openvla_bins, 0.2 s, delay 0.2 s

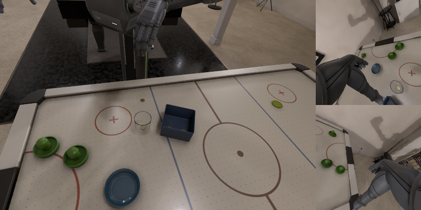R -429 -306 470, -9 65 75, -50 63 -60, 81, tips 13 -10 103, 18 89 104, 3 90 105, -11 90 102, -24 88 86. L -36 -186 466, -7 64 76, 47 -65 59, 81, tips 13 10 103, 18 -89 104, 3 -90 105, -11 -90 102, -24 -88 86. Camera 666, 9 -65 -75

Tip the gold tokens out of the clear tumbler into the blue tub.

128 128 128 128 128 128 255 128 128 128 128 128 128 128 128 128 128 128 128 128 128 128 104 163 149 126 105 120 255 128 128 128 128 128 128 128 128 128 128 128 128 128 128 128
